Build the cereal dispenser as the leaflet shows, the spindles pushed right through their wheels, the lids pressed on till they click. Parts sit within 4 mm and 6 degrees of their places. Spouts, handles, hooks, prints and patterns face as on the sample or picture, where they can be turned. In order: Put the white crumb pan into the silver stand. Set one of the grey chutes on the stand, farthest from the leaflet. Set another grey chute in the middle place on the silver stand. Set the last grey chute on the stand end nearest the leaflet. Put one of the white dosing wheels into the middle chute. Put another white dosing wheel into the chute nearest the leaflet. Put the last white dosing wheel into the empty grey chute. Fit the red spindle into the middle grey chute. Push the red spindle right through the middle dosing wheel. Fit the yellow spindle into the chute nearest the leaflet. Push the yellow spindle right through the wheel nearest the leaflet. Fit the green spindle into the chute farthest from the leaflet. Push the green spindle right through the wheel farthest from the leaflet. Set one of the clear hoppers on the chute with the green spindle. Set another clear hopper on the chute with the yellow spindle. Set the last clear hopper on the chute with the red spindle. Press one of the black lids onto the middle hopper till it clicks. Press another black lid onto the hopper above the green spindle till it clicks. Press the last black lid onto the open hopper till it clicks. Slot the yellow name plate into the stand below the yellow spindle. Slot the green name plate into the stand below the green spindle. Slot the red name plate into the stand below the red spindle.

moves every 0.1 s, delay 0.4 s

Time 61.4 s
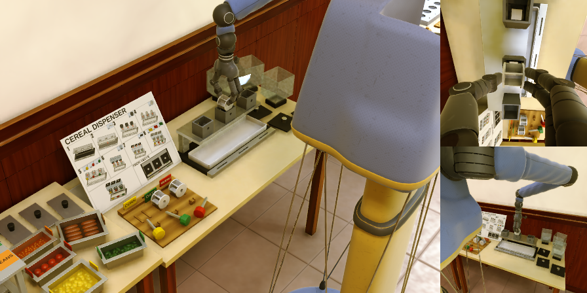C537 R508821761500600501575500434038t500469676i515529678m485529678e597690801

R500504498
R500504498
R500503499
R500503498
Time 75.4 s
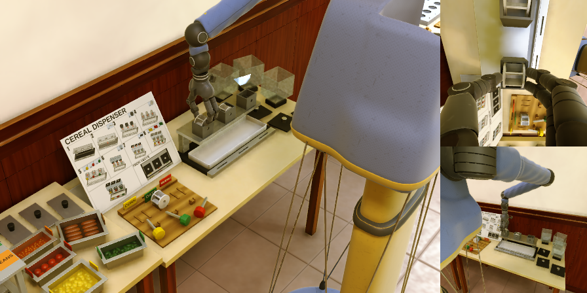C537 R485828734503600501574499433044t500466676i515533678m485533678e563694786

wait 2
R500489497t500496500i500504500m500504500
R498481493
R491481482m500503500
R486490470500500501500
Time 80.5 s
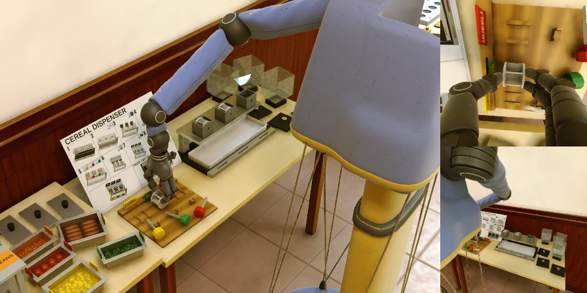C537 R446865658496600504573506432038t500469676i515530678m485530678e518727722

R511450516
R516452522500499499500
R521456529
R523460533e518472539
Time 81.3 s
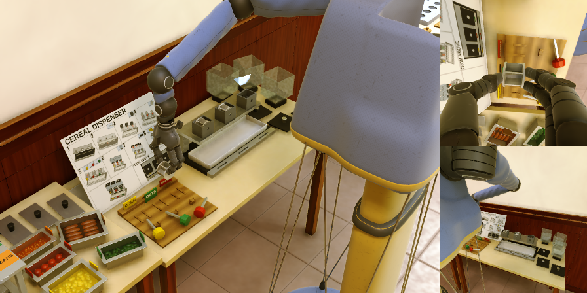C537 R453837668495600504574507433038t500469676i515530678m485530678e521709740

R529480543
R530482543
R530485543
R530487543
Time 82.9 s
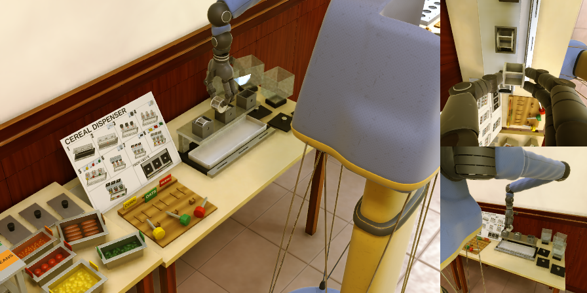C537 R502810741497600504575505434038t500469676i515530678m485530678e584683797

R530498544e544496508
R530500544e545497507
R529504541
R526509536
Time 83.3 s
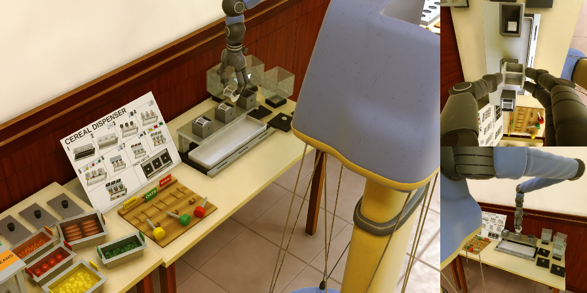C537 R515809761497600504575505434038t500469676i515530678m485530678e604680803

R517514524501500499500
R509517512
R502512503t500514496m500488496
R500504499
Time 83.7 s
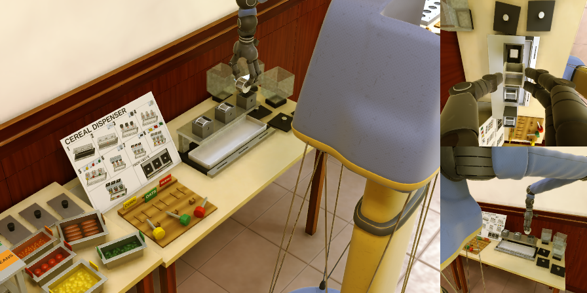C537 R527810780497600504575505434038t500469676i515530678m485530678e622679806

R500500498
R501500498
hold
hold
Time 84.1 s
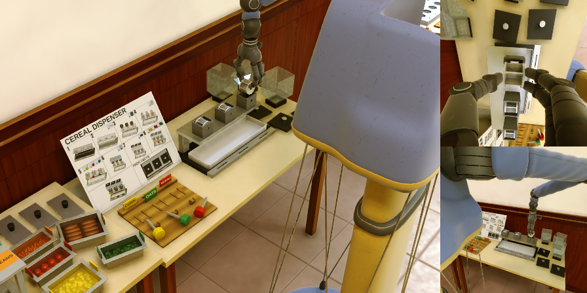C537 R532817787498600505575504434038t500469676i515530678m485530678e627682807

hold
hold
hold
R499498497
hold
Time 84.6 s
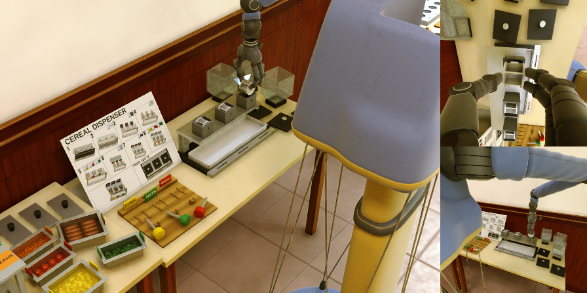C537 R532817787498600505575505434038t500469676i515529678m485529678e627682807

hold
hold
hold
R500499500501500499500
R500500500
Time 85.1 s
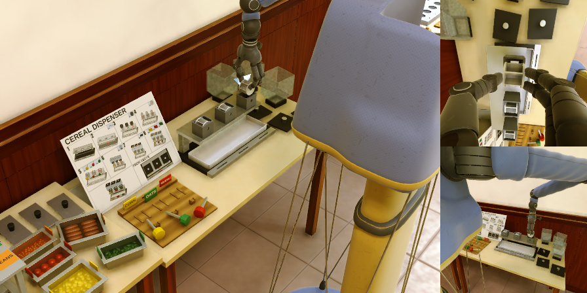C537 R532817787498600505575505434038t500469676i515529678m485529678e626682807

R499502499
R500504499
R500504499
R500504499
R500504498
R500504498
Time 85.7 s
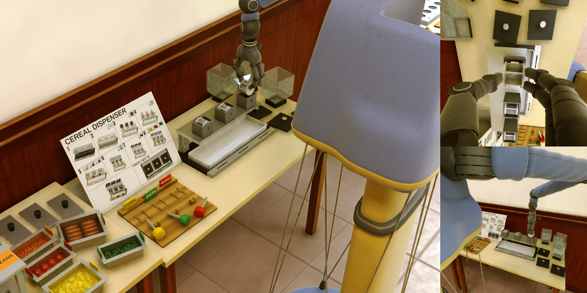C537 R532818787499600506575504434038t500469676i515529678m485529678e625682806

R500503498
R501503499
R501504499e498500500
R501504499e498500500
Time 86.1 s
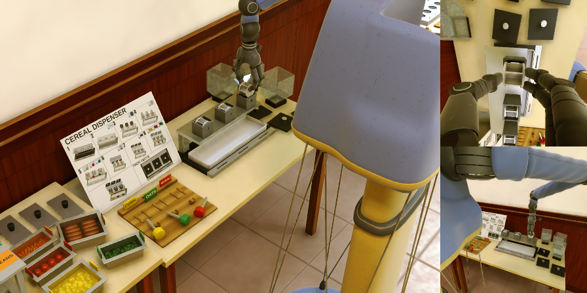C537 R531820787499600506575504434038t500469676i515529678m485529678e625684806

R500504498e497504499
R500503498
R500504498
R500505499
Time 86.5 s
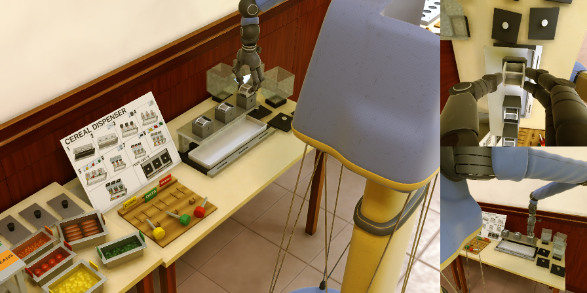C537 R532823787499600506575504434038t500469676i515529678m485529678e624684806

R500503499
R500503499
R500504498
R500503498
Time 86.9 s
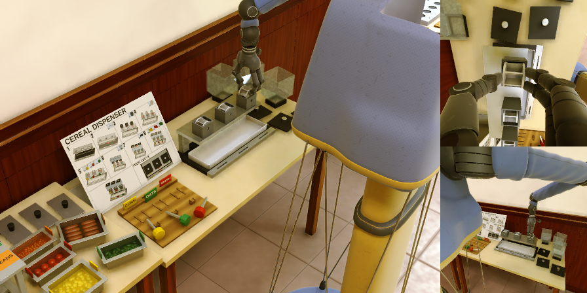C537 R532825787499600506575504434038t500469676i515529678m485529678e623685806

hold
R500498499
hold
hold
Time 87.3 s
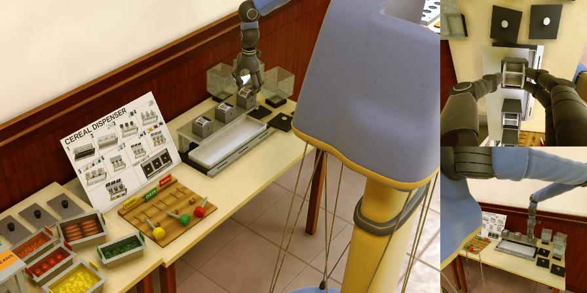C537 R531828788499600506575504434038t500469676i515529678m485529678e623687806

R501498498
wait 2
R500498498t500508498i500493498m500494499
Rt500501500i500499500m500499500
Rt500499500i500501500m500501500
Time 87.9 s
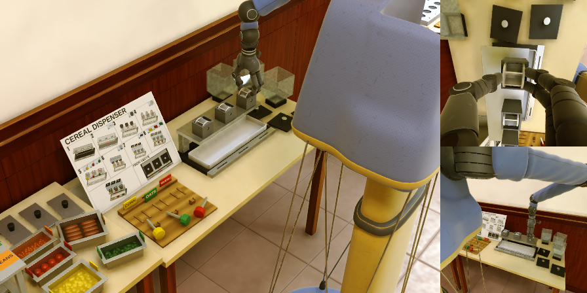C537 R531828788499600506575504434038t500469676i515529678m485529677e623687806

Rt500498500i500503500m500503500
Rt500497500i500504500m500504500
Rt500495500i500507500m500506500
Ri500505500
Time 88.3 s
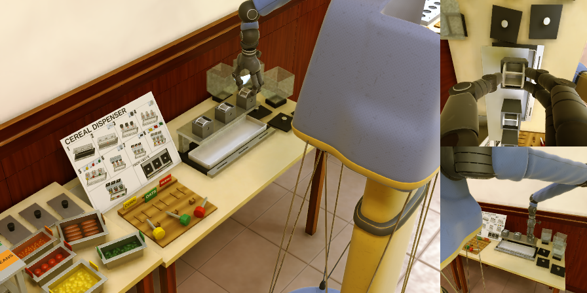C537 R532828787499600506575504434039t500468676i515530678m485530678e623687806

hold
hold
hold
hold
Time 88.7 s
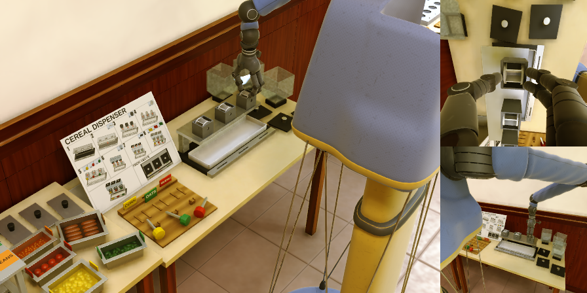C537 R531828787499600506575504434047t500465677i515534678m485534678e623687806

hold
hold
hold
R501499499
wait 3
R499486497500499500500t500498500i500502500m500502501
R498475493
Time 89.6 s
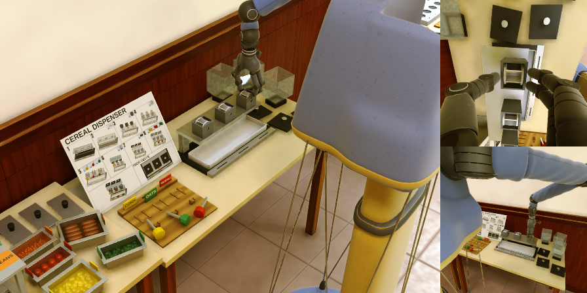C537 R532828788499600506575504434053t500462677i515537678m485537678e623687806

R494470482500498500500m500502500
R491475469500497499500
R485485456500497499500e475496498
R482494449500497500500e466502495
R481502445499496500500e464507494
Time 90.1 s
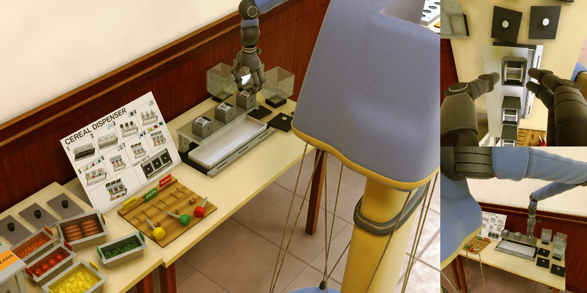C537 R531823787499600506576505435055t500461677i515538678m485538678e624685806

R482507445499496499500
R483511446499496499500
R483513446499495500500
R483515446499495500500e460518487
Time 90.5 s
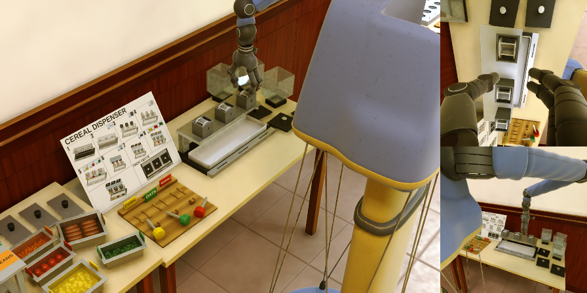C537 R527817773499600506578504438056t500460677i515539678m485539678e615682805

R483515447499495500500e458518484
R483516447499495500500e458518482
R483517448500496500500
R483517448500496500500
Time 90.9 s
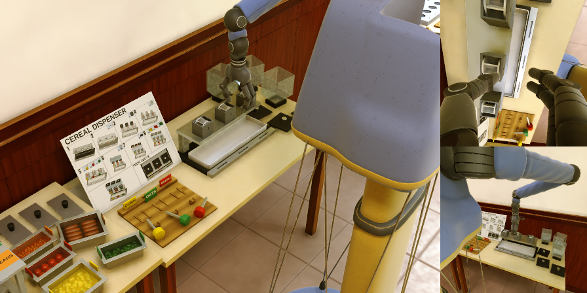C537 R519820751499600505581503442056t500460677i515539678m485539678e597688801

R483517448499495500500
R483516448499495500500
R483516448499495500500e462520473
R483517448499495500500e462518471
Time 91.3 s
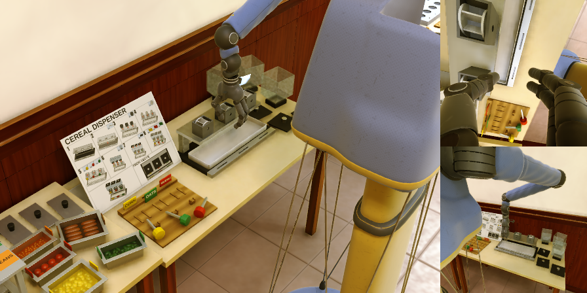C537 R511829726499600504586502449056t500460677i515539678m485539678e578696793

R483517447499495500500
R483517447500496500500
R483517447500496501500
R482516448499496501500
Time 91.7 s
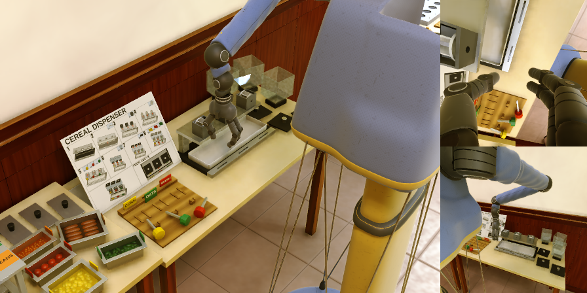C537 R504836705500600503589501455057t500460677i515539678m485539678e561705782

R483517448499496500500
R483517447499495500500e469517459
R483517448500496500500
R482517448500496501500
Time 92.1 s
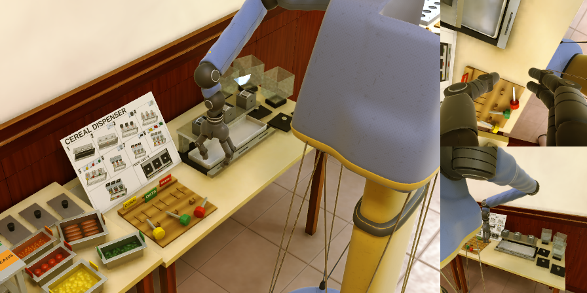C537 R497844683500600502592501461057t500460677i515539678m485539678e545714766

R484519450499496500500
R488520460
R492519473500498501500
R496511487
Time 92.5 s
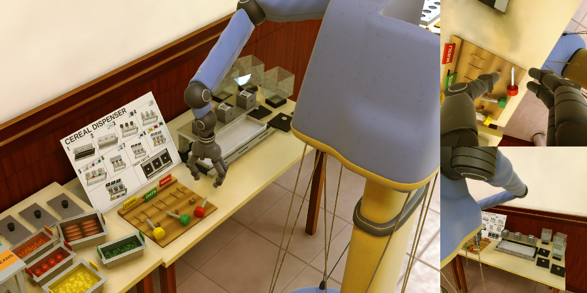C537 R491850664500600501594500466057t500460677i515539678m485539678e532721749

hold
hold
hold
R500499499
